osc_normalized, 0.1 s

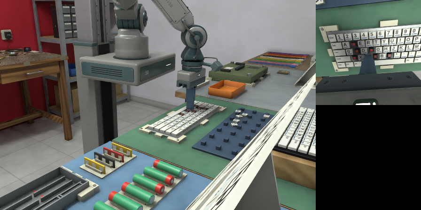R 410 -184 27, 0 0 -100, -11 -99 0, 0. Base. Camera 712 -971 324, -45 83 -33, 88 48 1

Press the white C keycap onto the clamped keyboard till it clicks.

[0.000, 0.000, 0.056, 0.000, 0.000, 0.000, 1.00, 0.000, 0.000, 0.000]
